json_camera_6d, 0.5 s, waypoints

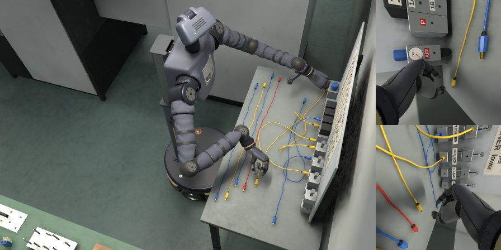R 347 234 1761, -7 98 20, 97 12 -21, 12, tips 15 28 125, 15 66 125, 7 44 74, -10 40 66, -21 39 59. L 767 -228 2029, 69 7 72, -49 -69 53, 11, tips 16 -28 124, 16 -65 126, 6 -44 74, -10 -40 66, -21 -39 60. Base. Camera 1689, -11 -56 -82
{"right": {"position": [0.347, 0.234, 1.761], "rotation": [0.231, -0.180, 0.956, 0.970, 0.117, -0.213], "gripper": 0.012, "thumb": [0.015, 0.028, 0.125], "index": [0.015, 0.066, 0.125], "middle": [0.007, 0.044, 0.074], "ring": [-0.010, 0.040, 0.066], "little": [-0.021, 0.039, 0.059]}, "left": {"position": [0.767, -0.228, 2.029], "rotation": [-0.539, 0.717, 0.441, -0.486, -0.693, 0.532], "gripper": 0.011, "thumb": [0.016, -0.028, 0.124], "index": [0.016, -0.065, 0.126], "middle": [0.006, -0.044, 0.074], "ring": [-0.010, -0.040, 0.066], "little": [-0.021, -0.039, 0.060]}, "base": [0.000, 0.000, 0.000]}

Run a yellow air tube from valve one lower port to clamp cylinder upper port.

{"right": {"position": [0.345, 0.256, 1.783], "rotation": [0.306, -0.170, 0.937, 0.939, 0.215, -0.268], "gripper": 0.012, "thumb": [0.015, 0.028, 0.125], "index": [0.015, 0.066, 0.125], "middle": [0.007, 0.044, 0.074], "ring": [-0.010, 0.040, 0.065], "little": [-0.021, 0.039, 0.059]}, "left": {"position": [0.794, -0.219, 2.052], "rotation": [-0.524, 0.737, 0.427, -0.516, -0.673, 0.530], "gripper": 0.011, "thumb": [0.016, -0.028, 0.124], "index": [0.015, -0.065, 0.126], "middle": [0.007, -0.044, 0.074], "ring": [-0.010, -0.040, 0.066], "little": [-0.021, -0.039, 0.059]}, "base": [0.000, 0.000, 0.000]}
